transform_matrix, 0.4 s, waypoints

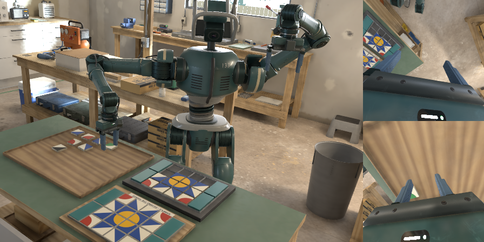R 281 -436 65, 0 0 -100, 76 -65 0, 57. L 349 242 458, 1 0 -100, 0 100 0, 110. Base. Camera 1681 -238 750, -93 7 -37, 5 100 7
right matrix: 0.654 0.756 0.000 0.281 0.756 -0.654 0.001 -0.436 0.001 -0.001 -1.000 0.065; gripper: 0.057
left matrix: -1.000 -0.001 0.013 0.349 -0.001 1.000 0.000 0.242 -0.013 0.000 -1.000 0.458; gripper: 0.110
base: 0.000 0.000 0.000

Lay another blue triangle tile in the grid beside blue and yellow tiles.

right matrix: 0.615 0.789 -0.004 0.221 0.789 -0.615 0.001 -0.532 -0.001 -0.004 -1.000 0.054
left matrix: -1.000 -0.001 0.001 0.349 -0.001 1.000 0.000 0.241 -0.001 0.000 -1.000 0.458
base: 0.000 0.000 0.001
